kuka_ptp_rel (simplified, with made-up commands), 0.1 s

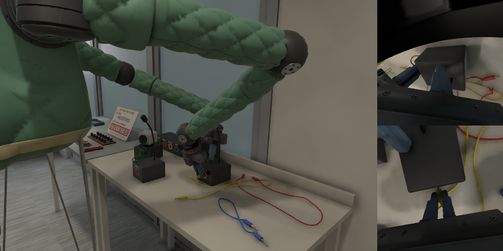R joints 84 17 -128 104 -133 59 -69, 666 17 49, 35 -1 -94, -3 -100 0, 11. L joints 71 26 -99 78 101 -74 111, 764 48 91, -37 -19 -91, 85 -47 -24, 0. Torso joints 887. Base. Camera -88 -784 539, 63 74 -24, 76 -65 0

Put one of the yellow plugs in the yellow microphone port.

R: PTP_REL {A1 0.03, A2 0.00, A3 0.02, A4 -0.27, A5 0.19, A6 -0.19, A7 -0.28}
R: GRIP(0.3)
L: PTP_REL {A1 -0.01, A2 -0.02, A3 0.00, A4 -0.05, A5 0.01, A6 -0.01, A7 -0.03}
